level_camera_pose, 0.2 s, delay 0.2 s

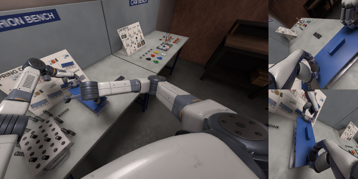R -235 474 321, -1 100 0, -40 -1 92, 25, tips 14 27 124, 24 67 125, 6 66 125, -10 42 56, -22 42 51. L -438 474 457, 0 100 0, -72 0 -69, 25, tips 15 -26 124, 24 -66 125, 6 -67 125, -10 -43 56, -22 -42 51. Base. Camera 587, 0 76 65, 100 0 0
R441618330499600500460499592025t500500500i500500500m500500500r500500500l500500500 L391619364500600500428500431025t500500500i500500500m500500500r500500500l500500500 B500500500

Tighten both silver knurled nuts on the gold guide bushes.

R441619330500600500434500575036t500494500i499505500m500505500r500499500l500500501 L391618364500600500452500412035t500505500i500495500m500495500
